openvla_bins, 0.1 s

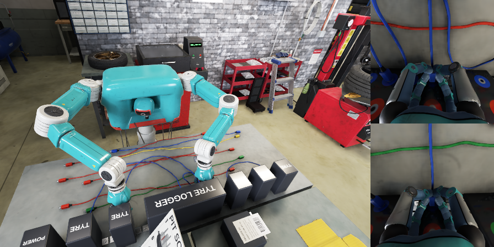R -248 350 734, 1 89 45, 89 19 -41, 8, tips 0 -7 118, 8 0 119, 0 15 122, -15 0 123. L 86 297 838, 2 91 41, 40 -38 83, 11, tips 0 10 119, 7 0 117, 0 -15 122, -16 0 122. Base. Camera 1591, 6 -80 -60

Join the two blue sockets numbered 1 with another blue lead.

128 129 128 127 129 127 0 128 129 128 126 128 127 128 127 126 129 128 126 128 128 127 126 128 128 0 128 128 128 128 128 128 128 128 128 128 128 128 128 128 128
